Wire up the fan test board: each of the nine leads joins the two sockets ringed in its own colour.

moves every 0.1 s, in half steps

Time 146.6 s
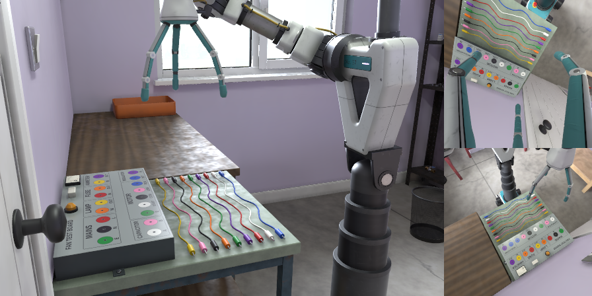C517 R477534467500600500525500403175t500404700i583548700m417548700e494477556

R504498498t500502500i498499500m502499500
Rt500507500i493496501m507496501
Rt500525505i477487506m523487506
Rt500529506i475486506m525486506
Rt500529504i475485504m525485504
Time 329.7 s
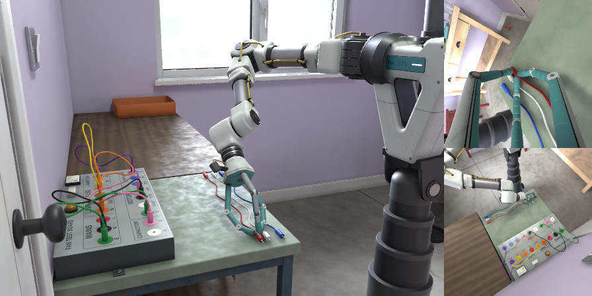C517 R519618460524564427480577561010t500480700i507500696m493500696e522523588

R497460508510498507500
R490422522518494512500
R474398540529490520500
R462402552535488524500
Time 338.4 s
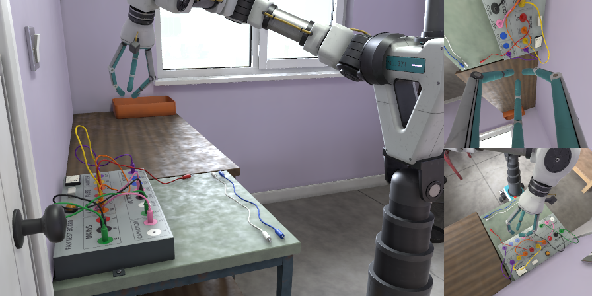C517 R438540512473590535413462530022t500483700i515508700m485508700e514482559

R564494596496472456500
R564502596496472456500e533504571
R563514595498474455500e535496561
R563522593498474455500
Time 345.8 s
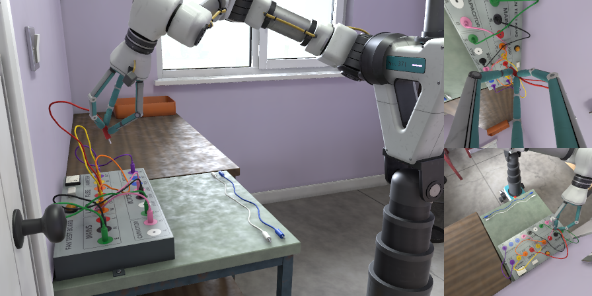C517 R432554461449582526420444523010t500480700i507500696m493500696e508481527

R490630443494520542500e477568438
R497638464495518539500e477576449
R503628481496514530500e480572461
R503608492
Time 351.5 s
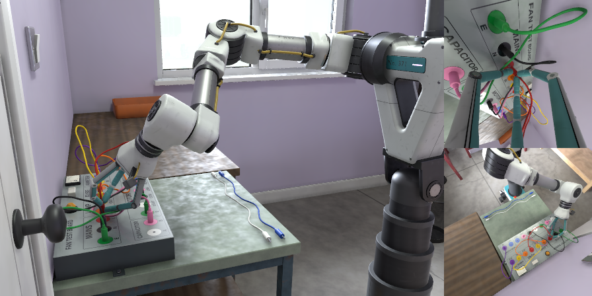C517 R430596455439573530434432531010t500480700i507500696m493500696e502508515

R506518499
R506520499
R508524499
R508522499
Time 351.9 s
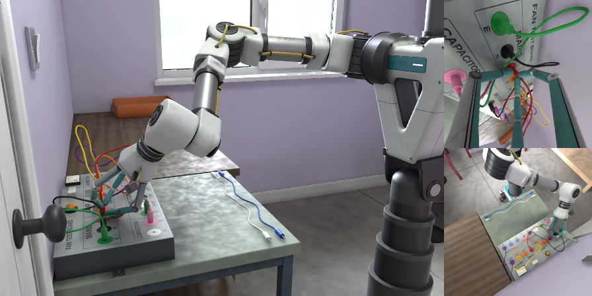C517 R431598455439573530434432532011t500480700i506504696m492503696e502510514

R510526498
R510528498
R510532498
R510534498
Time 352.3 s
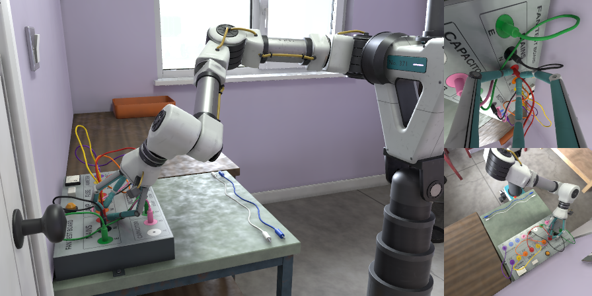C517 R432600455438573531435431531015t500480700i507508697m493507697e502512514

R513532499i483491493m515491494
R511532500i484490493
hold
hold
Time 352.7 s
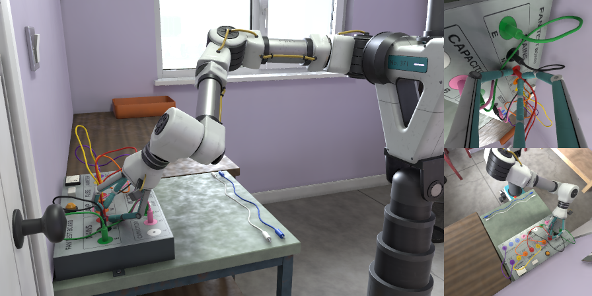C517 R432601455438572531435431531019t500480700i508512697m493512697e502513513

hold
R504510500499500494500t500503500i508497503m492497503e500496500
R502498499t500505499i502493501m498493501
R502492499t500507498i498491500m502491500
R500484500t500499500i502496500m496500501
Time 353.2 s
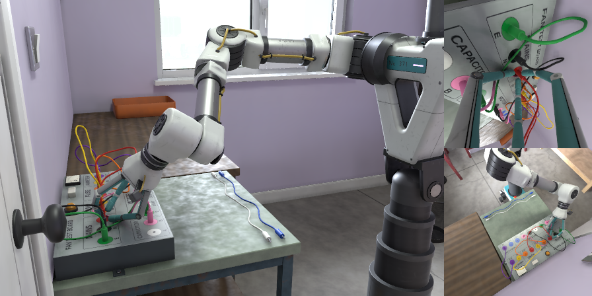C517 R432602455439573530434432531013t500486698i512507698m491505698e502512513

R510476498t500497501i503501501
R514466496t500495502i504503502m493505502
R511432495493502494500t500499501i502502501m498502501
R507392497488506488500e504444529
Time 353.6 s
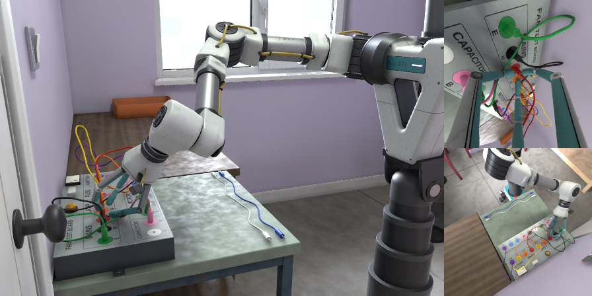C517 R433597454440574530433433532022t500482700i515508700m485509700e502509515

R503360501481510482500
R504348500474512476500i499500500
R508346503473514473500e513430545
R517346504470514472500e517428543
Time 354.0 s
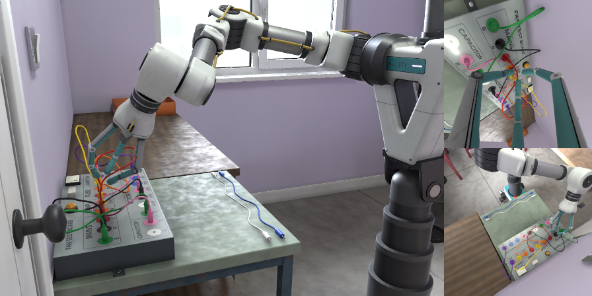C517 R434576454451584523428446544022t500483700i515509700m485509700e503498522

R531350506471514473500e517432538
R548356505471514473500e518442547
R569370509471514473500e516452552
R590386511472514471500e519454559
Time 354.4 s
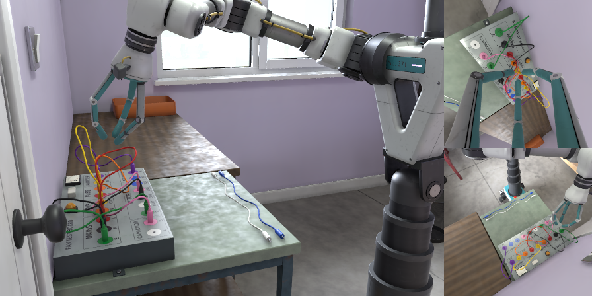C517 R441554455465593512426464557021t500483700i514509700m485509700e506487529

R610410513472514471500
R625428515472514471500
R635450515472514471500
R641466517470514472500e519496592
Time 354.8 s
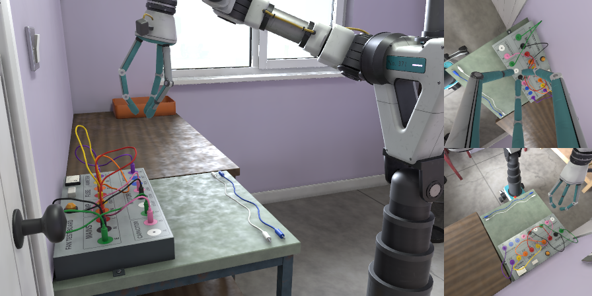C517 R460542456480598499427486566021t500483700i514509700m485509700e509482542

R642482516470514472500
R645494517470514472500
R645508517471514469500
R642520516471514469500e523532597
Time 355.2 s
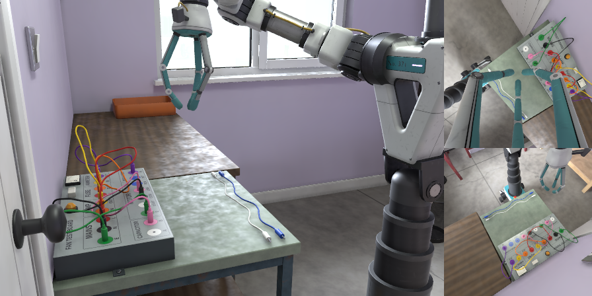C517 R481540457492599485431505572021t500483700i514509700m485509700e512484557

R640536515471514469500
R635552515472514471500
R625574515472514471500
R609594515472514471500
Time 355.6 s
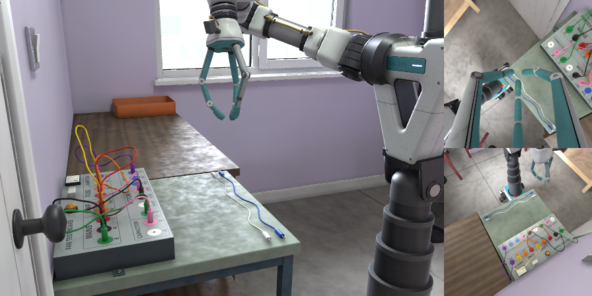C517 R506547459507594468440529574021t500483700i514509700m485509700e516490572

R591612513469512470500
R570626511469512470500e533594586
R552638508470512472500e536596578
R536644506470514472500e538596571
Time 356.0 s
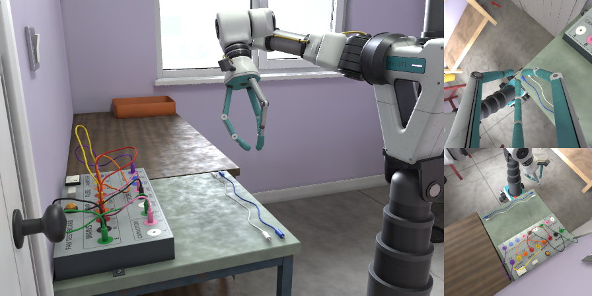C517 R518563460517587454450548572021t500483700i514509700m485509700e521505585

R525648507470514472500e537596560
R516650506471514473500e535590550
R510652507471514473500e532588538
R505650507472514475500e525578526
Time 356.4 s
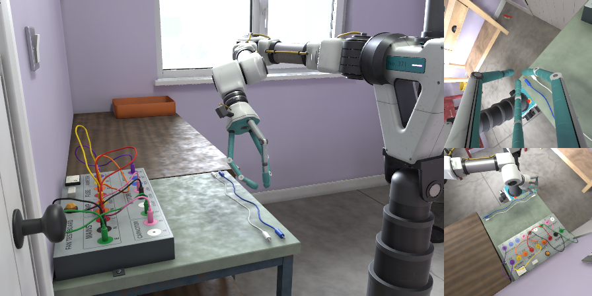C517 R522586460526575439464566566021t500483700i514509700m485509700e526519592

R502632505479512481500
R503608503
R503570501
R504538498
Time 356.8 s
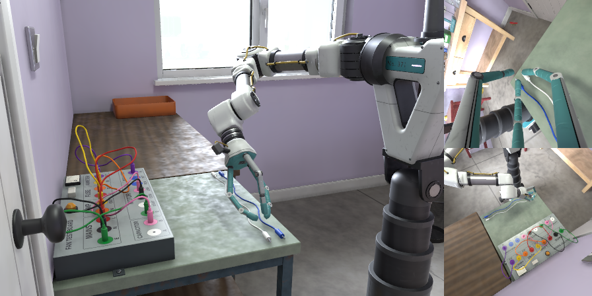C517 R522607460530564429475577559021t500483700i514509700m485509700e527528593

hold
hold
hold
hold
R509516500
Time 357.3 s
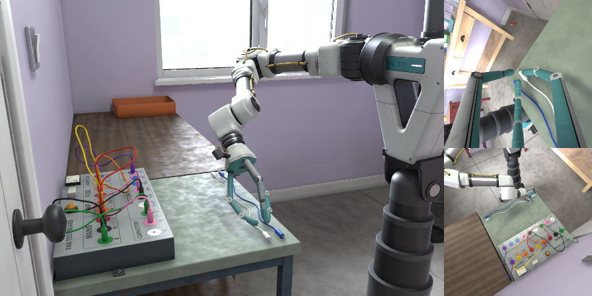C517 R522609460529564429475577559021t500483700i514509700m485509700e527529593

R515536504500502500500
R515550504
R511550504
R506534499
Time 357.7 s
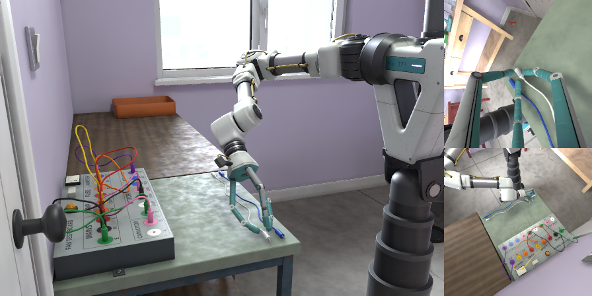C517 R524615461529564429476577559021t500483700i514509700m485509700e527531593

hold
Rm500501500
R504504498i501503500
Rm499504501
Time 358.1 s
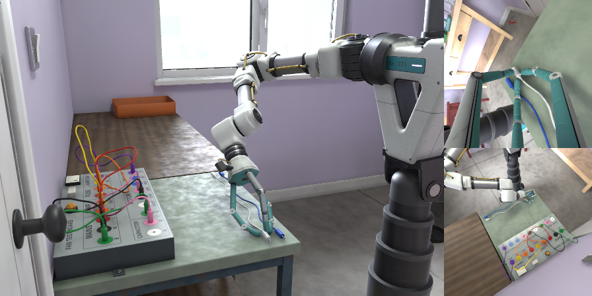C517 R524617461529564429476577559019t500483700i514505699m486505699e527532593

Ri501505501
Rt500497500i477490490m524490490
hold
Ri481490491
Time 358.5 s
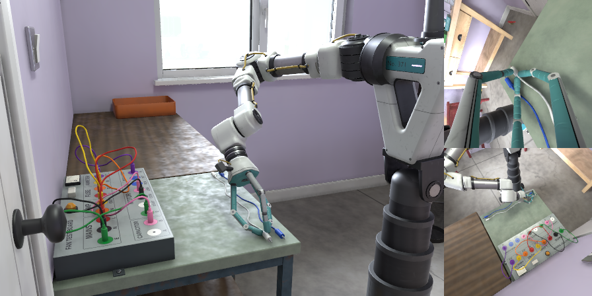C517 R524618461529564429476577560010t500481700i507500696m493500696e526533592

Ri484498494m516499494
Ri484500495m515501495
hold
Ri484499494m515499494
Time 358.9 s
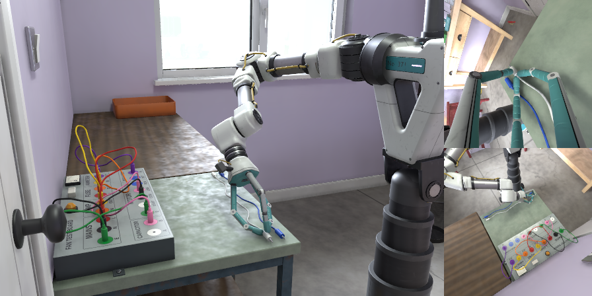C517 R524618461529564429476577560010t500480700i507500696m493500696e526533592

Ri484498494m516498494
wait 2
R499464503509498505500
R497430508519496509500
R489408516531496515500e497440503
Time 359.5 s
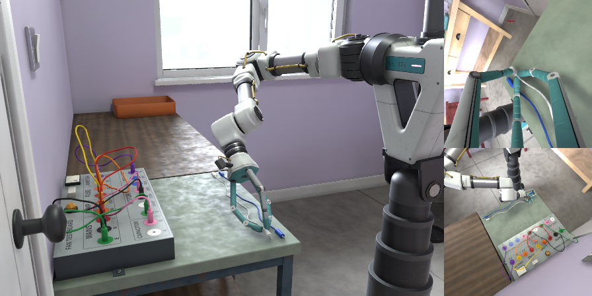C517 R524616462529566430475575561010t500480700i507500696m493500696e527530593

R484408522537496519500
R471416528542494521500
R462424532545494522500
R453432532545494522500
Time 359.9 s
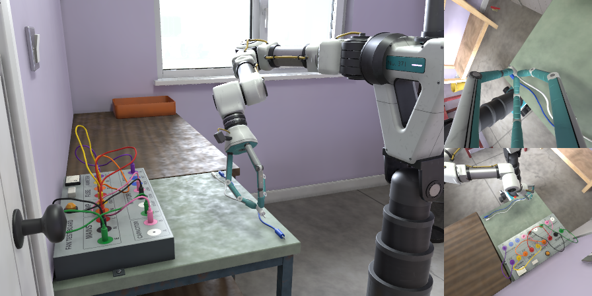C517 R520603466523581446467559573010t500480700i507500696m493500696e524521591

R448438531545494522500
R442444528545494522500
R436446524545492522500
R432450519545492524500e460440434
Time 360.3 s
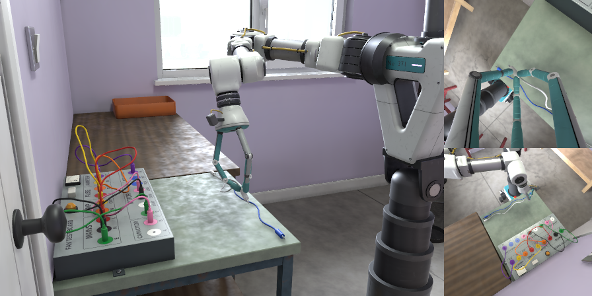C517 R509594474513595470457532584010t500480700i507500696m493500696e519512584

R430454515545494524500e463438427
R429456512545494524500
R427458508545494524500
R425462504545494522500
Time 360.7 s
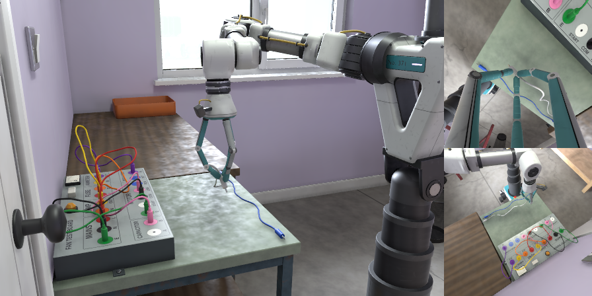C517 R498588477503600491452509587010t500480700i507500696m493500696e512502571

R424464501545494522500
R422464497543494523500
R423464494544494525500
R422466493544494525500e482464399
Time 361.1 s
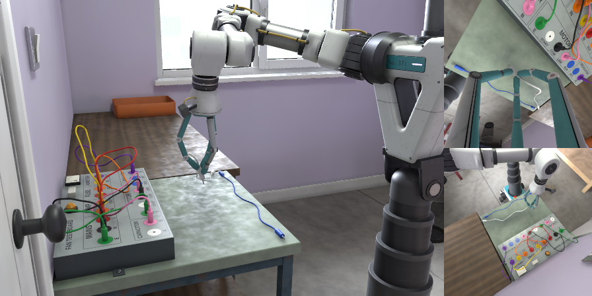C517 R483582480490598518450479584010t500480700i507500696m493500696e507496555

R423468490545492524500e485466391
R423468488545492524500
R422470486545492524500
R423472484544494525500
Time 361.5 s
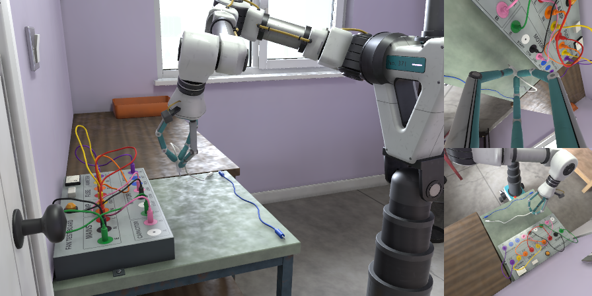C517 R470577480477588541451454574010t500480700i507500696m493500696e505491538

R422476482541494524500
R424482481531496517500
R431494482
R453518488509498505500
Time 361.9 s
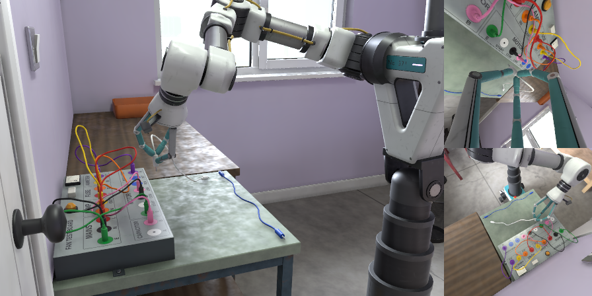C517 R456573478468577556454436562010t500480700i507500696m493500696e504492523

R476540495e495524478
R493558499
R500564500
R502566499
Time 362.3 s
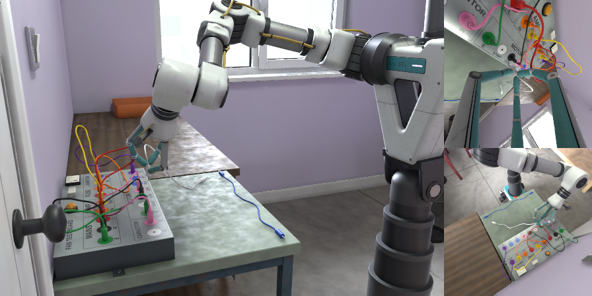C517 R453581477467576557455435561010t500480700i507500696m493500696e504496520

R504562498
R504546498
R504526498
hold
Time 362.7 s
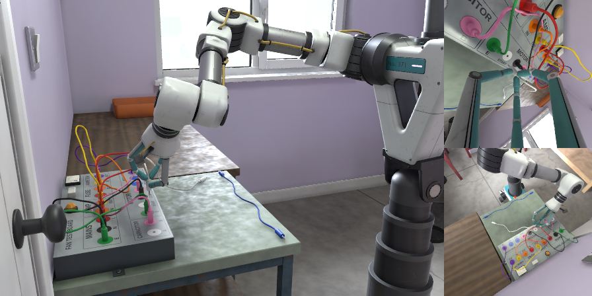C517 R453589477467576556455435561010t500480700i507500696m493500696e502501519

hold
hold
hold
hold
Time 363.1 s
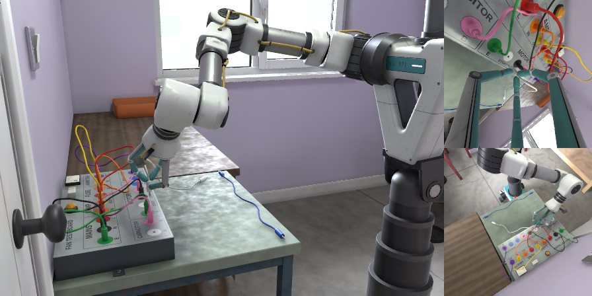C517 R453590477467576556455435561010t500480700i507500696m493500696e502501519

hold
hold
hold
hold
R503504497510500507500
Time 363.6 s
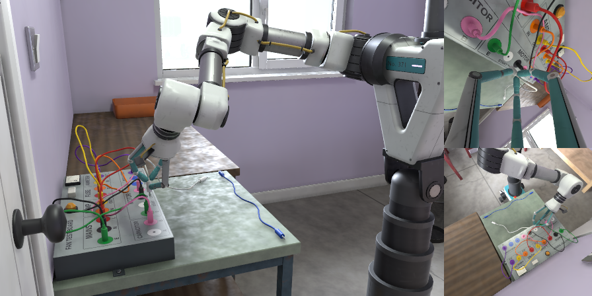C517 R453590477467576556455435561010t500480700i507500696m493500696e502501519

R505510496517500510500
R505520496517500510500
R502522495
R498518495
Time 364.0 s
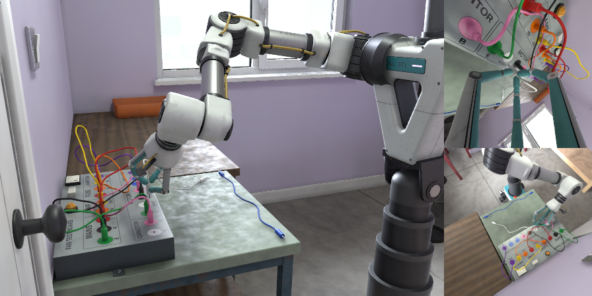C517 R453592477464570562458429556010t500480700i507500696m493500696e503504514

R492512492
R486504489
R485500487e502506479
R489500490
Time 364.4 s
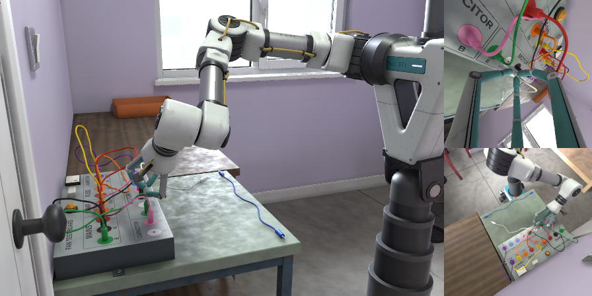C517 R451594476464569562458428555010t500480700i507500696m493500696e503506511

R495500493
R500504496
R501506497
R504510498
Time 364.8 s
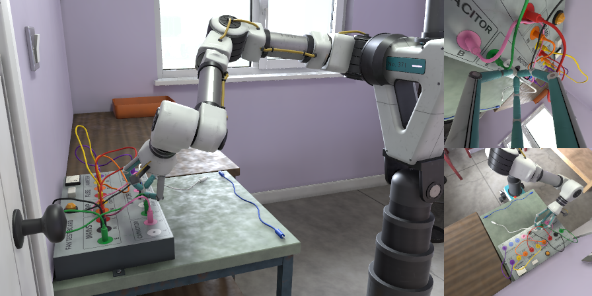C517 R450595475464569562458428555010t500480700i507500696m493500696e503506510

R504512498
R505514498
R505516498
R505520498
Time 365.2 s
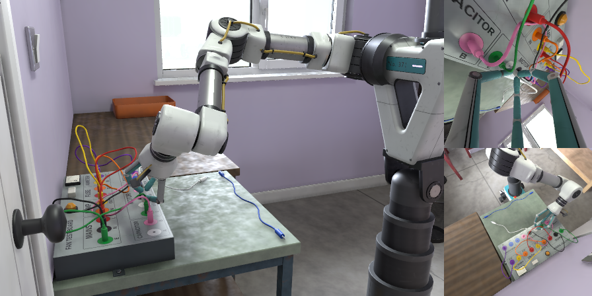C517 R450597475463569562458428555010t500480700i507502696m493501696e503508509

R505522498
R505522498
R507524497
R507528497
